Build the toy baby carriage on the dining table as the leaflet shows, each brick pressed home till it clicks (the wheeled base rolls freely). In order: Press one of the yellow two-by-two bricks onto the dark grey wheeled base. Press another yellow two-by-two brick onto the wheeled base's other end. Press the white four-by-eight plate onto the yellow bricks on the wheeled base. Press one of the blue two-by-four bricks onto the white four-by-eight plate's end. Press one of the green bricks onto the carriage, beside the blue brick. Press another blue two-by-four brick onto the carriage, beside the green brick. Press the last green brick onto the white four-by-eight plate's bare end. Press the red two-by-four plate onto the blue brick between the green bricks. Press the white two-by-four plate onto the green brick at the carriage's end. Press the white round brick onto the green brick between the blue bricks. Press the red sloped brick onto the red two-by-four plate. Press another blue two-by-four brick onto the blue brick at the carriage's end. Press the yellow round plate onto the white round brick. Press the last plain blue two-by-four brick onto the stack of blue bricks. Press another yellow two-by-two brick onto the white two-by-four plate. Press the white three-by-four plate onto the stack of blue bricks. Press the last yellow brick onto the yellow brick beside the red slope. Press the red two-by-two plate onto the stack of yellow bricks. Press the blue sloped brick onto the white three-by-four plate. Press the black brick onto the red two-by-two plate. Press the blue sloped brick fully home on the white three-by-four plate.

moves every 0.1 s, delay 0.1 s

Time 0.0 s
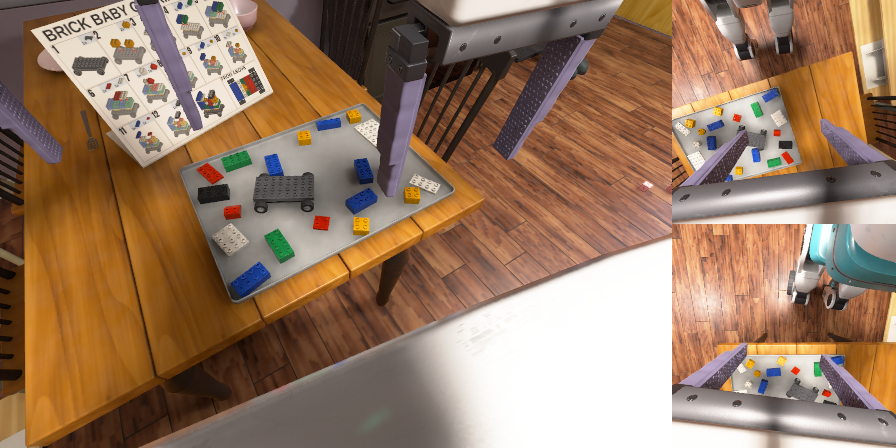C555 R527555307500600500407500463128e599480287 L444553315500600500407500463128e397501259 E478555

hold
B500500497
B502500491
B503500482
B505500472
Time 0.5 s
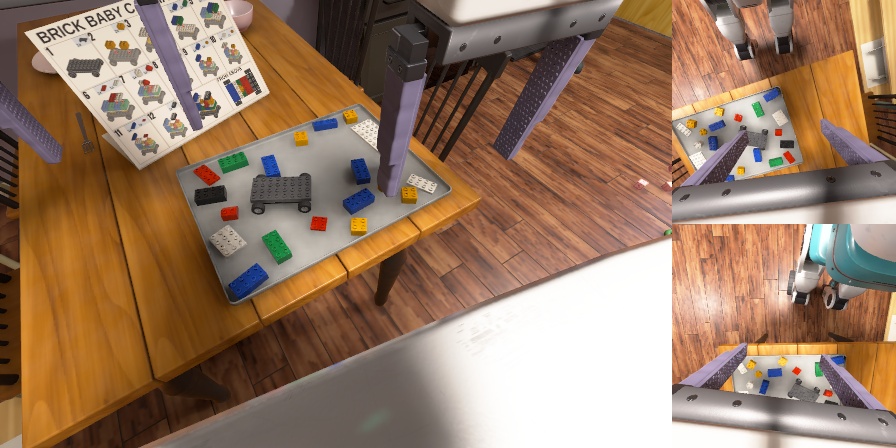C555 R527555307500600500407500463128e599480288 L444553316500600500407500463128e397501258 E478555

R501500500 B506500463
L501500501 B508500455
L501500501 B509499447
B510499440
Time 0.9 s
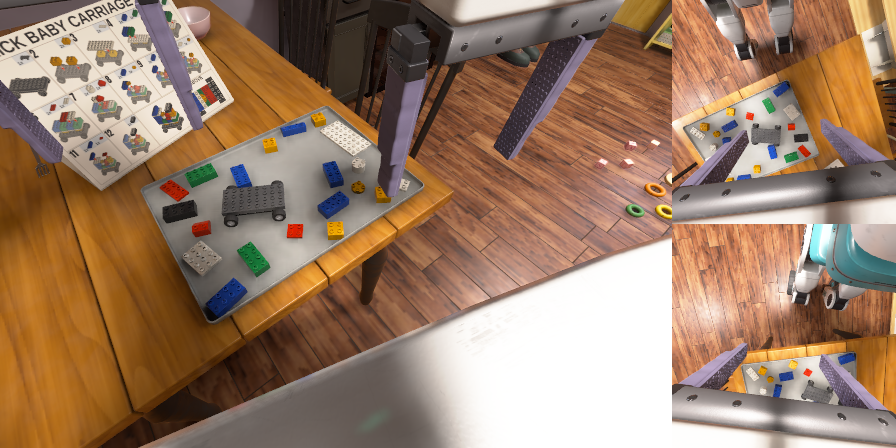C555 R527555306500600500407500463128e598480289 L444553316500600500407500463128e396501256 E478555

L501500500 B511499435
B512500430
B513499425
R501500500 B513499422
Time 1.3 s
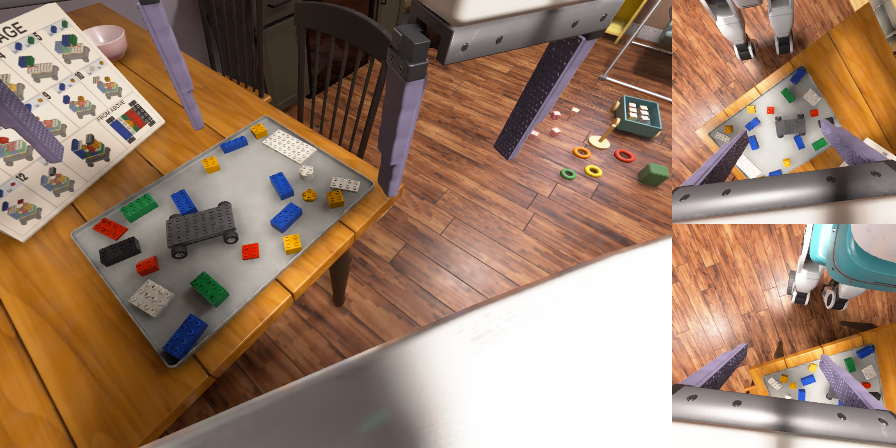C555 R527555306500600500407500463128e598480290 L444553316500600500407500463128e396501255 E478555

L501500501 B513499420
B513499419
B514499419
B514499420
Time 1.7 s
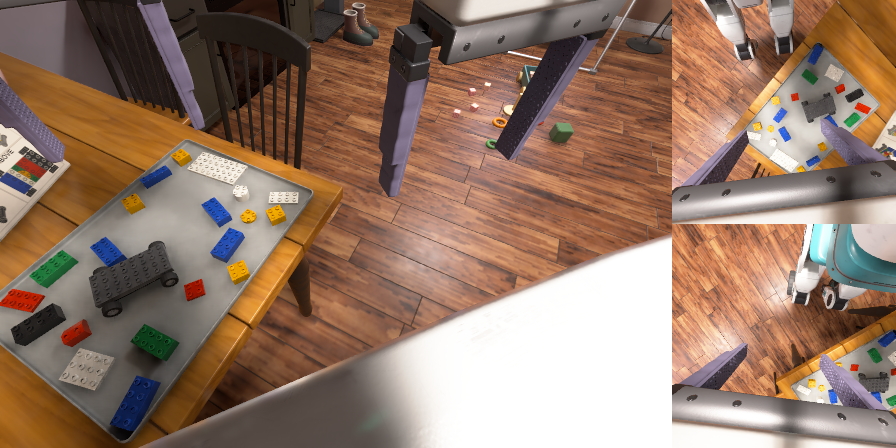C555 R528555306500600500407500463128e598480290 L444553316500600500407500463128e396501255 E478555

B513499423
B512499426
B512499430
B511499436
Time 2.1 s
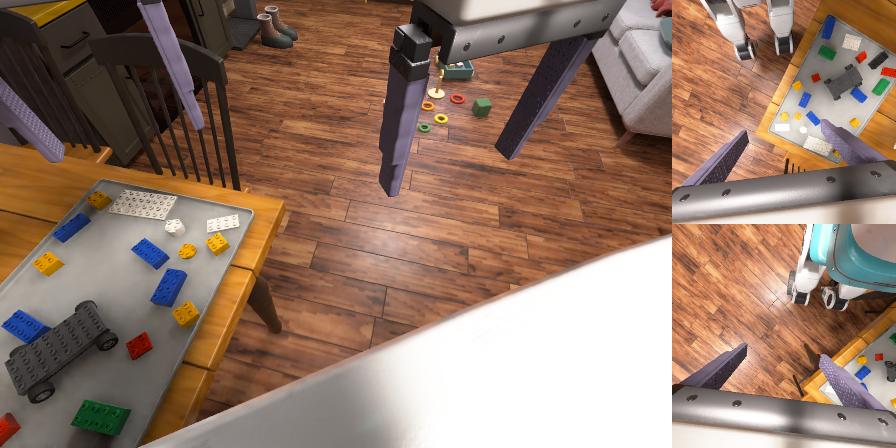C555 R528555306500600500407500463128e600480287 L444553316500600500407500463128e397501259 E478555

B510500442
L500500499 B508500449
R499500499 B507500457
R499500500 B506500465
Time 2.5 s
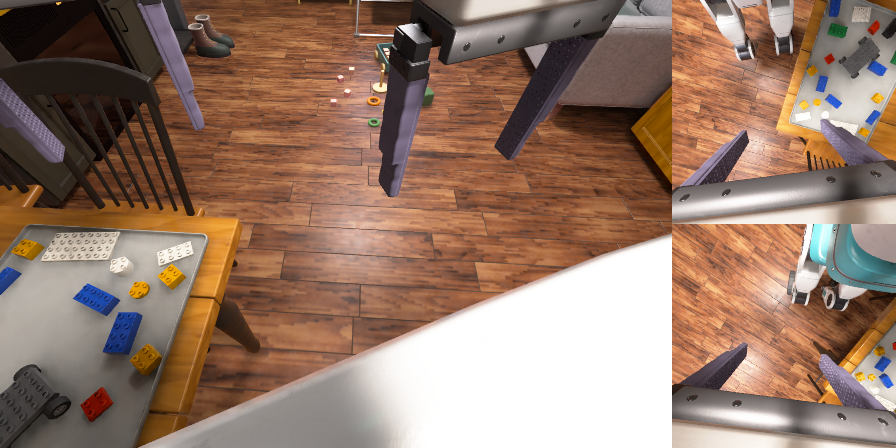C555 R528555306500600500407500463128e599480289 L444553316500600500407500463128e397501257 E478555

L499500500 B505500474
B503500483
R499500500 L499500499
B500500502
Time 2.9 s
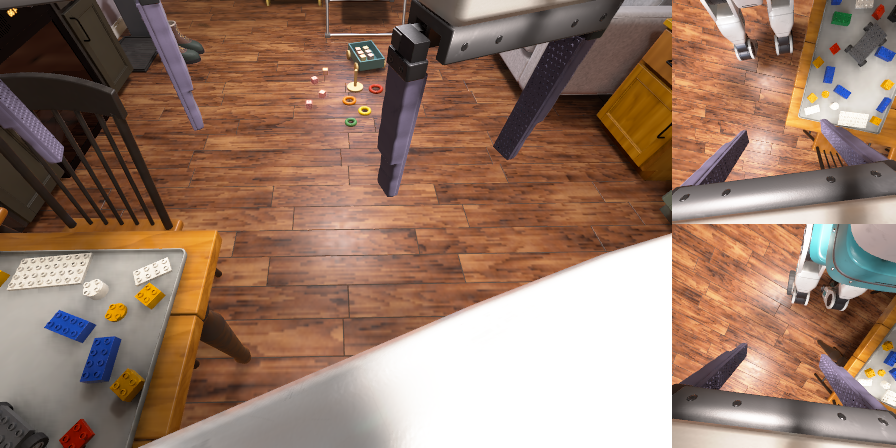C555 R527555307500600500407500463128e599480288 L444553316500600500407500463128e397501258 E478555

B501500511
B503500520
R500500500 B505500528
L499500500 B507500536
